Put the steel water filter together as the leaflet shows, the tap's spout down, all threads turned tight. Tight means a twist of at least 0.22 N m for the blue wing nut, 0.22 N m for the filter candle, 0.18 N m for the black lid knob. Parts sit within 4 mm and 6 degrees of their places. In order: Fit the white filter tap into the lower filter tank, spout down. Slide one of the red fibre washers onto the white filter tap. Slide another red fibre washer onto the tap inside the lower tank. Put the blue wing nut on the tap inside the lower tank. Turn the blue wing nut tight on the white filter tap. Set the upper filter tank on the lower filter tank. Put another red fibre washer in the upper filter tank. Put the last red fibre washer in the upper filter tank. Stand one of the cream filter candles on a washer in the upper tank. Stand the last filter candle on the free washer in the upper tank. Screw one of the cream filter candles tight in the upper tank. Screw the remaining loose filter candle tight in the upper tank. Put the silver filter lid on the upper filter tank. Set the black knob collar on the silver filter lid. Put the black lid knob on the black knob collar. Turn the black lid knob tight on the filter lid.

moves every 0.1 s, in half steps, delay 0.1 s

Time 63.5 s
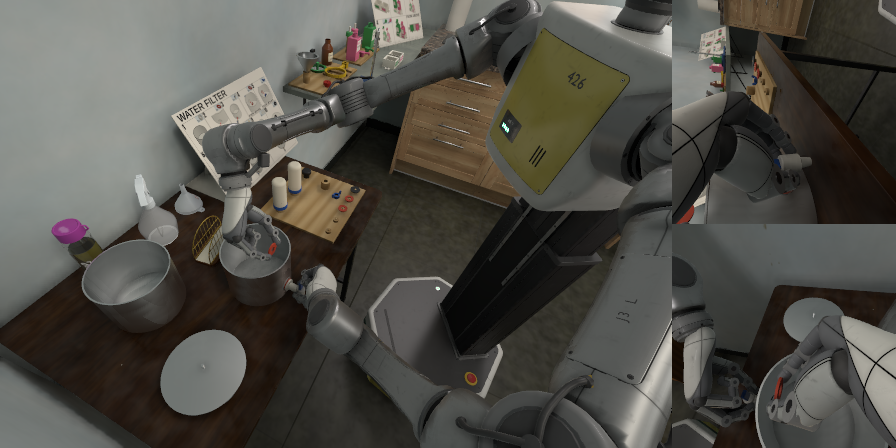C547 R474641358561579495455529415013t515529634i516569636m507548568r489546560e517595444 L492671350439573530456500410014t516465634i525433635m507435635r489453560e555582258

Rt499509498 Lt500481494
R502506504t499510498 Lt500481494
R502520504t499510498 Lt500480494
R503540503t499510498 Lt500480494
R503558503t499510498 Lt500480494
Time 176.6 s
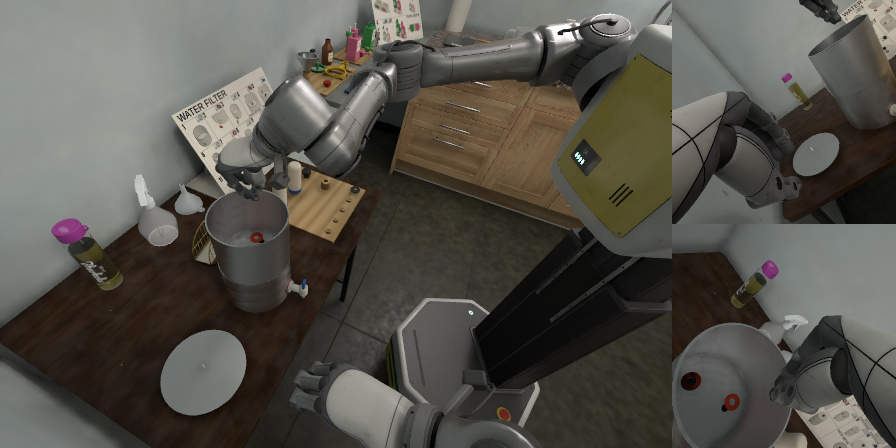C547 R466607365507597523402502521000t518549634i517567637m507546585r489542573e538566423 L506626282466593516584537460028t515472634i525427635m507427635r489426631e612570210

Rt510548474i506583473m497596543r494559557
Rt509542473i509563468m498608513r492605530
Rt506526478i510533476m501576483r494601493
Rt502506495i506506494m501527484r498550483
Rt500501499i502497502m501508492r500511491
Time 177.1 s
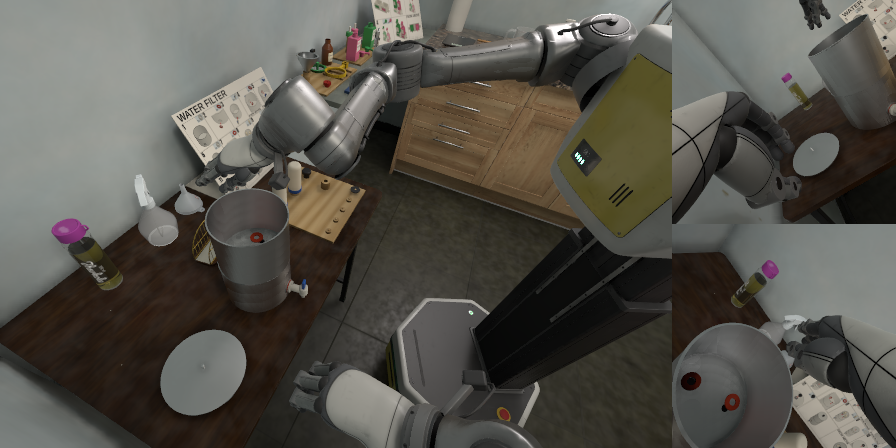C547 R466607365507597523402502521036t530602604i526651610m504656619r481647614e538566423 L506626282466593516584537460028t515472634i525427635m507427635r489427631e612570210

Rt498492503i493472521m500478513r500489508
Rt497479497i490439527m500420513r502447517
Rt494459488i493418518m502393477r506405492
Rt494456483i498431504m502419453r507410453
Ri501462498m503466456r505449444
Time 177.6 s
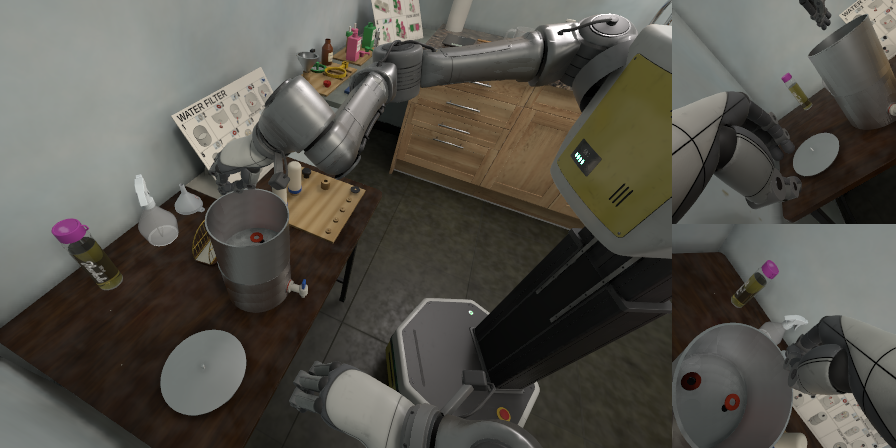C547 R466607365507597523402502521000t523561601i517573639m506553603r487555608e538566423 L506626282466593516584537460028t515472634i525427635m507427635r489427631e612570210

Rt499489488
Ri500498500m500498492
Rt500496497i500495499m500500494r500500497
R503498503500492497500t500497498
R503498503501480496500i500495498m500500498
